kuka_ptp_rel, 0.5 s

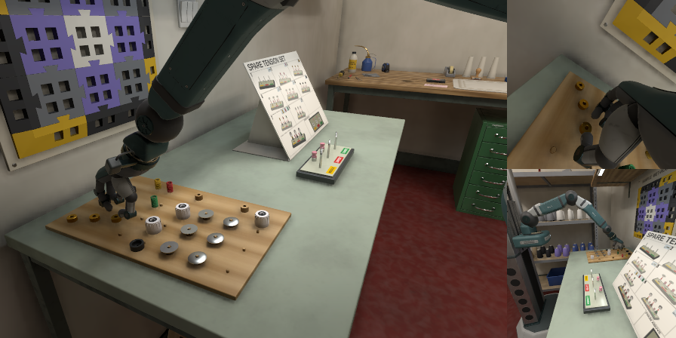R joints 3 62 76 5 13, 761 -17 21, 3 13 -99, 97 -23 0, 15, tips 17 25 106, 17 68 108, 6 44 75. Torso joints 655. Base. Camera 316 395 375, 32 -85 -42, -93 -36 0

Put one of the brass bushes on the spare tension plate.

PTP_REL {A1 -0.02, A2 2.59, A3 -2.15, A4 -0.42, A5 0.01}
